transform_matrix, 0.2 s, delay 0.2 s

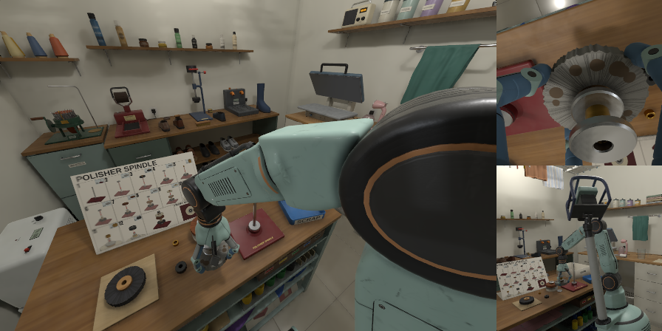R 347 96 120, -1 -1 -100, 73 68 -1, 88, tips 0 -37 145, 55 22 147, -55 21 147. Base. Camera 57 163 613, 72 -44 -54, -52 -85 0
matrix: -0.682 0.732 -0.012 0.347 0.732 0.682 -0.008 0.096 0.002 -0.014 -1.000 0.120; gripper: 0.088; thumb: 0.000 -0.037 0.145; index: 0.055 0.022 0.147; middle: -0.055 0.021 0.147
base: 0.000 0.000 0.000

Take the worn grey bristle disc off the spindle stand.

matrix: -0.754 0.656 -0.006 0.339 0.656 0.754 0.000 0.121 0.005 -0.004 -1.000 0.053; gripper: 0.073; thumb: 0.000 -0.020 0.140; index: 0.000 0.003 0.131; middle: 0.001 0.003 0.130
